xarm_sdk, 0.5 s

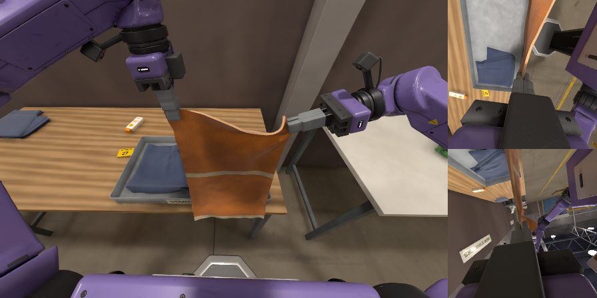R 401 -150 421, -2 93 -37, -100 -1 5, 3. L 405 121 444, -6 -8 -100, -100 0 6, 3. Base. Camera 128 2 645, 66 2 -75, 3 -100 0
right.set_servo_cartesian([400.7, -149.6, 421.0, 172.2, 67.9, -96.9])
right.set_gripper_position(24)
left.set_servo_cartesian([405.1, 121.3, 444.3, 176.5, -4.5, -89.8])
left.set_gripper_position(26)
base.move(0.0, 0.0, 0.0)

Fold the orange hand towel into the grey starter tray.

right.set_servo_cartesian([486.1, -149.8, 406.0, 172.6, 67.9, -97.1])
right.set_gripper_position(0)
left.set_servo_cartesian([494.0, 120.7, 427.5, 177.1, -4.6, -89.9])
left.set_gripper_position(0)
